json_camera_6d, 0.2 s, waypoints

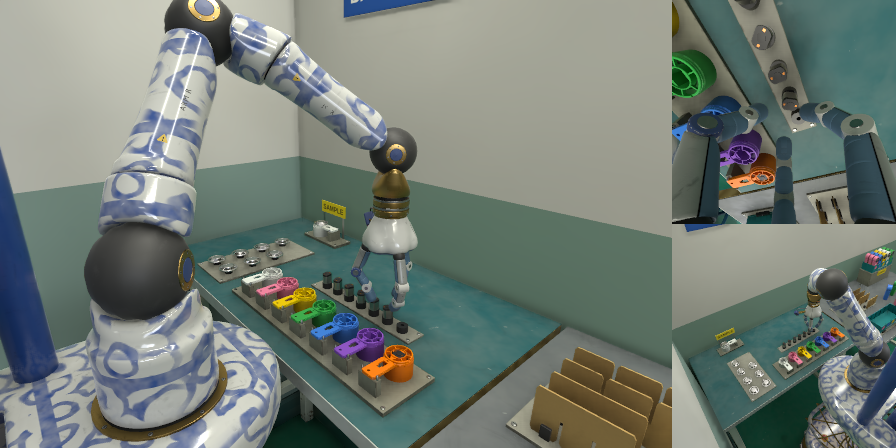R 90 126 715, 0 95 30, 97 7 -21, 38, tips 0 -27 147, 23 13 147, -24 14 147. Base. Camera 416, -1 -95 -32
{"arm": {"position": [0.090, 0.126, 0.715], "rotation": [0.224, -0.295, 0.929, 0.975, 0.066, -0.214], "gripper": 0.038, "thumb": [0.000, -0.027, 0.147], "index": [0.023, 0.013, 0.147], "middle": [-0.024, 0.014, 0.147]}, "base": [0.000, 0.000, 0.000]}

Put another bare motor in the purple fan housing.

{"arm": {"position": [0.092, 0.124, 0.728], "rotation": [0.209, -0.306, 0.929, 0.978, 0.066, -0.198], "gripper": 0.038, "thumb": [0.000, -0.027, 0.147], "index": [0.023, 0.014, 0.148], "middle": [-0.023, 0.013, 0.147]}, "base": [0.000, 0.000, 0.000]}
